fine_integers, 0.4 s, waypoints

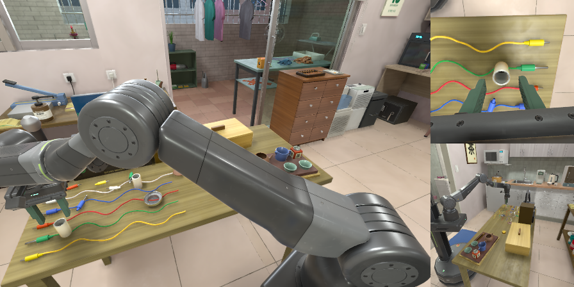R 643 446 87, 0 0 -100, 24 97 0, 50. Base. Camera 71 342 574, 65 -54 -54, -63 -77 1
64298,44612,8729,3766,31155,-38,4984,0,0,0

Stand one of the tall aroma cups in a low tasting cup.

64285,44488,4361,3913,31215,28,4984,11,4,-1
